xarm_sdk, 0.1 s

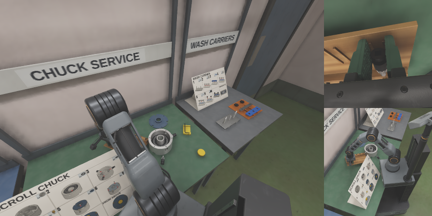R 485 -138 77, 0 0 -100, 99 16 0, 22. Base. Head -59 41. Camera -17 94 765, 39 -65 -65, -86 -51 0
arm.set_servo_cartesian([485.3, -138.0, 76.6, -180.0, 0.0, 99.2])
arm.set_gripper_position(197)
base.move(0.0, 0.0, 0.0)
head.move(-59.3, 40.8)

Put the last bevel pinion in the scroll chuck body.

arm.set_servo_cartesian([464.3, -174.7, 87.6, -179.8, 0.7, 79.7])
arm.set_gripper_position(1)
base.move(0.1, 0.0, 0.1)
